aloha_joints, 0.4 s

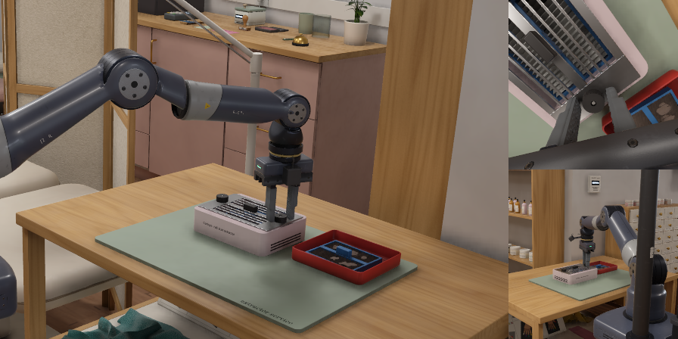R joints 18 69 27 0 83 -92, 690 -204 79, 0 1 -100, 96 -29 0, 35. Torso joints 521. Camera -476 -1352 688, 65 69 -30, 74 -67 6
[0.316, 1.210, 0.477, 0.007, 1.453, -1.599, 0.31, 0.521]

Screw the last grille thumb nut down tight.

[0.315, 1.199, 0.499, 0.004, 1.432, -2.480, 0.31, 0.521]
